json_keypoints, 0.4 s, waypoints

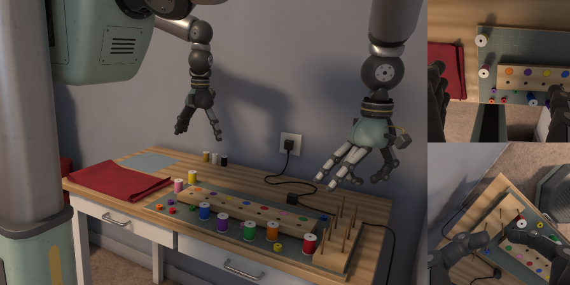R 325 -555 222, 0 -2 -100, -74 67 -1, 19, tips 0 -20 129, 23 103 129, 0 17 130, -23 103 129. L 484 -17 212, 0 0 -100, 0 -100 0, 126, tips 0 76 145, 23 -74 147, 0 -74 147, -23 -74 147. Base. Camera -423 -632 501, 82 50 -28, 53 -85 3
{"right": {"points": [325.6, -552.2, 342.0, 339.8, -568.4, 222.3, 310.6, -541.8, 221.8], "thumb": [0.0, -19.7, 128.7], "index": [23.0, 102.6, 128.7], "middle": [0.0, 17.4, 130.5], "ring": [-23.0, 102.6, 128.7]}, "left": {"points": [484.8, -17.5, 332.3, 484.4, -90.4, 212.2, 484.5, 55.7, 212.4], "thumb": [0.0, 75.8, 144.9], "index": [23.0, -74.1, 146.5], "middle": [0.0, -74.1, 146.5], "ring": [-23.0, -74.1, 146.5]}, "base": [0.0, 0.0, 0.000]}

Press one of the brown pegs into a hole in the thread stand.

{"right": {"points": [311.4, -515.0, 294.2, 329.9, -520.5, 174.1, 291.8, -510.9, 174.3], "thumb": [0.0, -20.2, 128.4], "index": [23.0, 102.1, 129.4], "middle": [0.0, 17.7, 130.2], "ring": [-23.0, 102.1, 129.4]}, "left": {"points": [484.6, -17.7, 332.5, 484.4, -90.4, 212.3, 484.4, 55.7, 212.7]}, "base": [0.1, 0.0, 0.000]}
